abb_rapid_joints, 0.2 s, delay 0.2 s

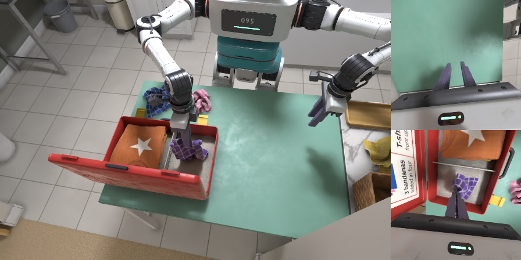R joints 104 17 -95 61 -84 86 -52, 625 -106 166, 21 4 -98, -97 -10 -21, 3. L joints 110 68 -95 109 106 -94 -41, 416 304 152, 2 -13 -99, -99 -11 0, 30. Torso joints 284. Base. Camera 979 109 932, -46 -23 -86, -29 95 -9
T_ROB_R: MoveAbsJ [104.4,16.6,-94.9,60.7,-84.2,85.5,-52.0], vmax, fine, tool0;
T_ROB_R: g_MoveTo 3.0;
T_ROB_L: MoveAbsJ [109.7,67.6,-95.2,108.9,106.3,-94.0,-41.1], vmax, fine, tool0;
T_ROB_L: g_MoveTo 30.0;
Set_torso [284.4];
Set_base [0.0,0.0,0.0];

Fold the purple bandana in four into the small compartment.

T_ROB_R: MoveAbsJ [107.3,19.8,-94.7,65.7,-79.7,88.7,-50.0], vmax, fine, tool0;
T_ROB_R: g_MoveTo 0.0;
Set_base [0.2,-0.1,0.0];
